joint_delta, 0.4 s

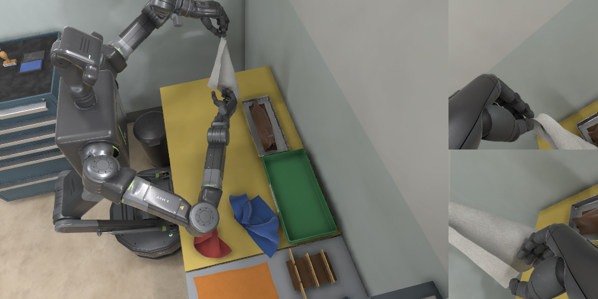R joints 71 34 -78 107 -120 12 -74, 471 105 158, -27 96 -3, 95 25 -20, 30, tips 15 24 125, 21 69 125, 4 69 125, -12 69 122, -28 71 109. L joints 107 40 -52 111 60 -103 55, 511 166 382, 34 -2 -94, -94 3 -34, 0, tips 15 -40 125, 22 -52 126, 4 -51 125, -12 -47 121, -27 -48 110. Torso joints 211. Base. Camera 358 -688 1037, 7 51 -86, 97 -23 -6

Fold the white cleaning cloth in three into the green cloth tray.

R446444557496424558529500t500500500i500500500m500500500r500500500l500500500 Lt502482493i499510496m500504498r500499500l500500500 B500500500
